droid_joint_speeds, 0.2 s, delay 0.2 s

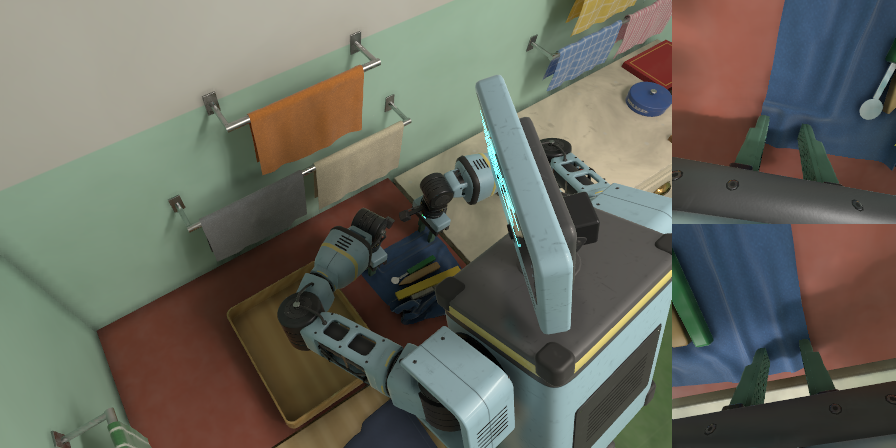R joints 86 35 -84 105 67 -86 -15, 445 -143 15, 0 0 -100, 100 -10 0, 34. L joints 91 21 -89 93 -109 84 -23, 469 66 15, -1 0 -100, -100 8 1, 33. Torso joints 444. Base. Camera -16 511 1220, 45 -32 -83, -61 -79 -3

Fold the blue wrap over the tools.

[-0.02, -0.01, -0.01, -0.03, -0.02, 0.02, -0.02, 0.69, -0.02, -0.01, -0.01, -0.04, -0.02, -0.03, -0.02, 0.70, 0.000, 0.000, 0.000, 0.00]
